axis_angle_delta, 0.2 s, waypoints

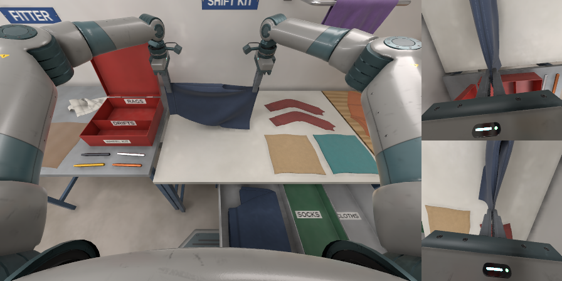R 791 -222 429, 10 0 -99, 99 1 10, 4. L 789 210 429, 10 0 -99, -99 -1 -10, 7. Base. Head 0 51. Camera 134 0 841, 62 0 -79, 0 -100 0

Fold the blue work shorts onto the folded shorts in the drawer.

right position: 0.4 0.0 4.6; rotation: 0.01 -1.00 0.00 3.4; gripper: 0.0
left position: 0.4 0.1 4.6; rotation: 0.00 -1.00 0.00 3.0; gripper: 0.8
base: 0.0 0.0 0.0
